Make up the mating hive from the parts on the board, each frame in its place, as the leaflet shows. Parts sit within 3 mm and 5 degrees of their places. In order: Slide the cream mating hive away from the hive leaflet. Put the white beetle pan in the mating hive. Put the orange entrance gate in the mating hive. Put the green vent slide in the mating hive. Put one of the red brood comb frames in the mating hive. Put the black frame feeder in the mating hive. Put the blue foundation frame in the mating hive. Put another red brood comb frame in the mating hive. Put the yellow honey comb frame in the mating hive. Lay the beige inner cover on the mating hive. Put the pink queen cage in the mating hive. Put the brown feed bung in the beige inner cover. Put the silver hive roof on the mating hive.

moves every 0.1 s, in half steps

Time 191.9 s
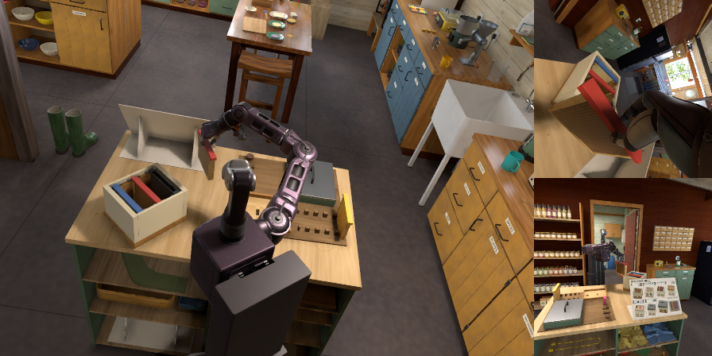C541 R485746567486593534407500462009t513525604i513554605m506538552r492536547l482535542e567719530

R405510447500480500500
R405512447500480500500e434494516
R404514445498480501500e430494514
R404512445498480501500e427498511
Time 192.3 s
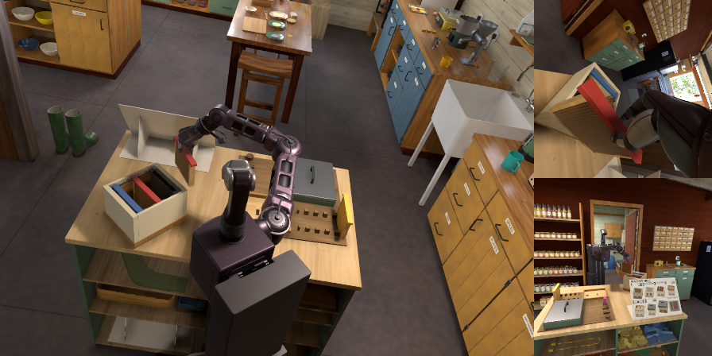C541 R466749556482593532413500450009t513525604i513554605m506538552r492536547l482535542e553718533

R404514445498480501500e425502508
R405512447500482500500
R404514445501482502500
R404512445501480502500
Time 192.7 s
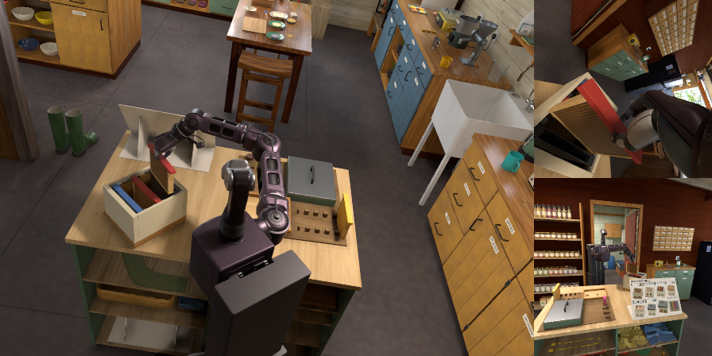C541 R444752544477593528422499438009t513525604i513554605m506538552r492536547l482535542e536718534

R408512447501480502500
R415512452500482500500e419504484
R432508462498488501500
R451504470498492501500
